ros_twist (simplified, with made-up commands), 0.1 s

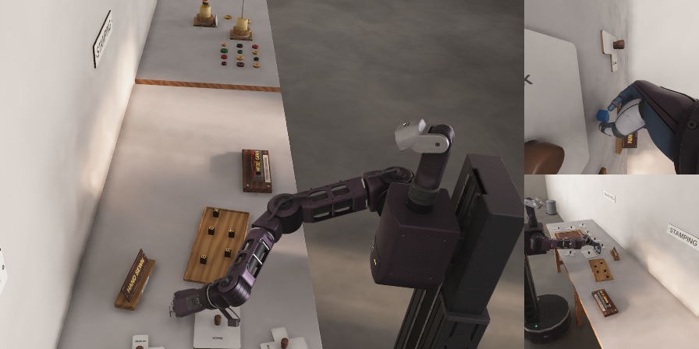R 606 104 803, 33 -55 -77, 87 50 2, 13, tips 13 21 105, 13 58 105, 5 37 62, -9 33 55, -18 32 50. Base. Camera 427 1104 1983, 1 -81 -58, -99 -7 9

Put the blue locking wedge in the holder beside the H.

twist: {linear: {x: 0.000, y: 0.000, z: -0.020}, angular: {x: 0.00, y: 0.00, z: 0.00}}
gripper: {position: 0.007}
thumb: {thumb_x: 0.000, thumb_y: 0.014, thumb_z: 0.000}
index: {index_x: 0.000, index_y: -0.018, index_z: 0.000}
middle: {middle_x: 0.000, middle_y: 0.000, middle_z: 0.000}
ring: {ring_x: 0.000, ring_y: 0.000, ring_z: 0.000}
little: {little_x: 0.000, little_y: 0.000, little_z: 0.000}
cmd_vel: {linear: {x: 0.000, y: 0.000}, angular: {z: 0.00}}
